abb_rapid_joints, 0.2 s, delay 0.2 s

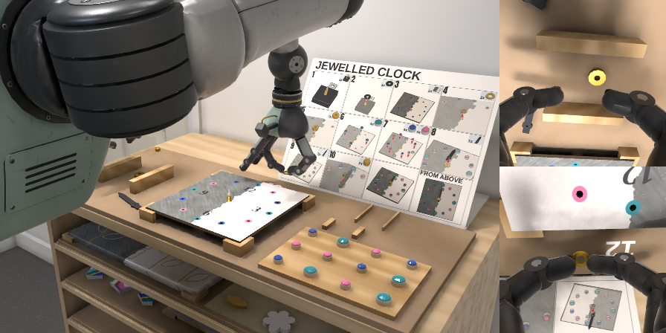R joints 100 5 -114 64 -72 19 57, 628 -46 63, 1 1 -100, -5 100 1, 9, tips 0 -15 129, 23 91 138, 0 11 131, -23 91 138. L joints 115 53 -122 111 -74 9 -35, 494 311 93, 0 0 -100, 100 0 0, 32, tips 0 26 129, 23 -100 131, 0 -24 131, -23 -102 130. Torso joints 707. Base. Camera -210 -577 465, 75 56 -36, 59 -80 -1
T_ROB_R: MoveAbsJ [100.1,5.4,-114.4,64.5,-72.1,18.8,57.1], vmax, fine, tool0;
T_ROB_R: g_MoveTo 8.7;
T_ROB_R: Set_thumb [0.0,-15.3,128.9];
T_ROB_R: Set_index [23.0,91.3,138.4];
T_ROB_R: Set_middle [0.0,11.1,130.5];
T_ROB_R: Set_ring [-23.0,91.4,138.4];
T_ROB_L: MoveAbsJ [115.2,52.8,-122.0,110.7,-74.1,9.5,-34.8], vmax, fine, tool0;
T_ROB_L: g_MoveTo 31.5;
T_ROB_L: Set_thumb [0.0,25.6,128.9];
T_ROB_L: Set_index [23.0,-100.4,131.1];
T_ROB_L: Set_middle [0.0,-23.6,130.8];
T_ROB_L: Set_ring [-23.0,-101.6,130.2];
Set_torso [706.6];
Set_base [0.0,0.0,0.0];

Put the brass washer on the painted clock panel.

T_ROB_R: MoveAbsJ [104.2,9.1,-112.5,89.1,-69.3,14.1,75.6], vmax, fine, tool0;
T_ROB_R: g_MoveTo 0.0;
T_ROB_R: Set_thumb [0.0,-11.5,126.8];
T_ROB_R: Set_index [23.0,91.2,138.8];
T_ROB_R: Set_middle [0.0,6.5,128.1];
T_ROB_R: Set_ring [-23.0,91.2,138.7];
T_ROB_L: MoveAbsJ [115.4,52.8,-122.0,110.6,-74.2,9.6,-34.9], vmax, fine, tool0;
T_ROB_L: g_MoveTo 31.2;
T_ROB_L: Set_thumb [0.0,25.3,128.8];
T_ROB_L: Set_index [23.0,-103.6,128.1];
T_ROB_L: Set_middle [0.0,-23.9,130.9];
T_ROB_L: Set_ring [-23.0,-103.1,129.5];
Set_torso [705.3];
Set_base [-0.1,-0.1,0.0];
